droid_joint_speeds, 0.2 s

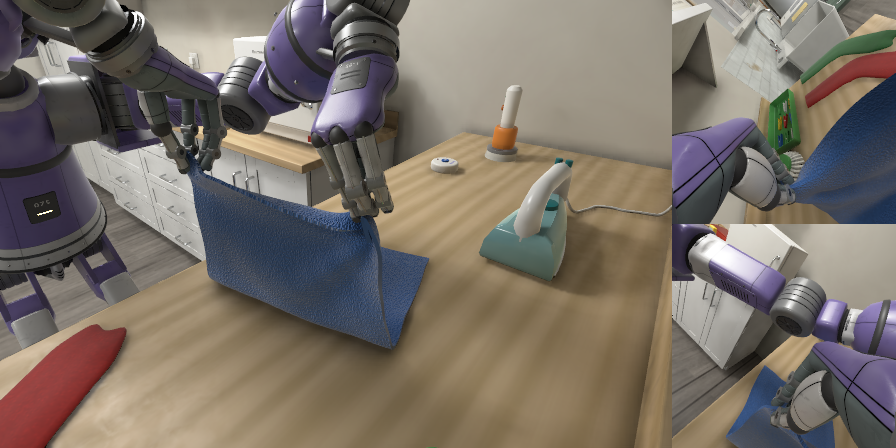R joints 137 14 -78 77 124 -77 -35, 468 102 212, -1 2 -100, -23 97 2, 0, tips 15 37 125, 22 53 126, 3 51 127, -12 47 122. L joints 123 17 -36 40 71 -91 -59, 702 152 203, 25 5 -97, -31 95 -3, 0, tips 13 -37 125, 18 -53 126, 3 -48 124, -13 -47 121. Torso joints 359. Camera 907 -120 371, -57 66 -49, 76 65 -1

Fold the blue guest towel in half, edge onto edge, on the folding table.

[0.00, 0.00, 0.00, 0.00, 0.00, 0.00, 0.00, 1.00, 0.000, 0.000, 0.000, 0.000, 0.000, 0.000, 0.000, 0.000, 0.000, 0.000, 0.000, 0.000, 0.00, 0.00, 0.00, 0.00, 0.00, 0.00, 0.00, 1.00, 0.000, 0.000, 0.000, 0.000, 0.000, 0.000, 0.000, 0.000, 0.000, 0.000, 0.000, 0.000, 0.000]
